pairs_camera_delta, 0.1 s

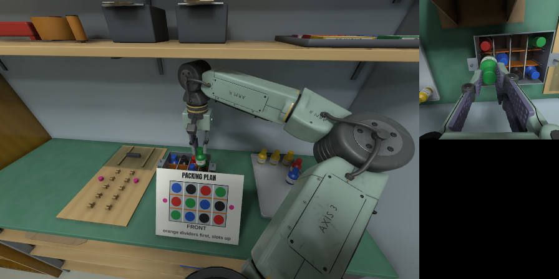R -34 31 527, 1 80 60, -98 -10 15, 22. Base. Camera 526, 0 -80 -60

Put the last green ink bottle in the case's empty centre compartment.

position x=-48 y=-5 z=+9 rotation rx=+0.0 ry=-2.1 rz=-0.9 grip=-6 | base forward=+0 left=+0 turn_left=+0.0
